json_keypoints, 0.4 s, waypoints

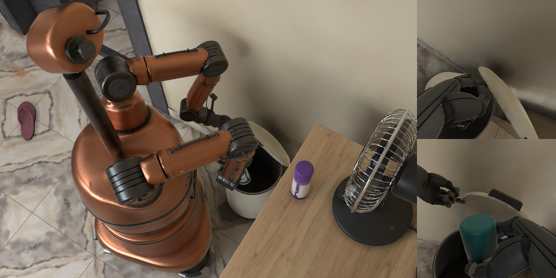R 365 28 534, -21 41 -89, 90 43 -2, 41, tips 13 13 105, 18 65 105, 4 67 105, -10 66 102. L 409 157 538, 77 -64 -5, -26 -38 89, 0, tips 27 -66 79, 24 -92 102, 4 -33 54, -8 -32 49. Camera 232 -766 2291, 2 46 -89, 98 -20 -8
{"right": {"points": [390.8, -21.6, 640.7, 337.7, 14.8, 534.9, 392.8, 40.8, 533.7], "thumb": [13.0, 12.7, 104.5], "index": [17.6, 65.4, 105.4], "middle": [3.5, 67.0, 105.4], "ring": [-10.3, 65.9, 102.2]}, "left": {"points": [317.2, 233.7, 544.7, 406.8, 153.3, 547.4, 411.9, 161.0, 529.6], "thumb": [27.4, -65.7, 79.4], "index": [24.1, -91.9, 101.7], "middle": [4.4, -33.3, 53.9], "ring": [-8.3, -31.5, 49.3]}}

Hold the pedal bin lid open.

{"right": {"points": [406.7, 9.0, 579.2, 361.1, 47.4, 472.6, 401.3, 69.5, 473.2], "thumb": [13.5, 32.8, 100.5], "index": [17.7, 53.5, 103.4], "middle": [3.3, 59.1, 103.3], "ring": [-10.5, 63.6, 101.9]}, "left": {"points": [317.3, 233.7, 544.4, 406.9, 153.3, 548.0, 412.1, 160.8, 530.2], "thumb": [27.3, -66.3, 79.3], "index": [24.3, -92.0, 101.8], "middle": [4.4, -33.3, 53.8], "ring": [-8.3, -31.5, 49.2]}}
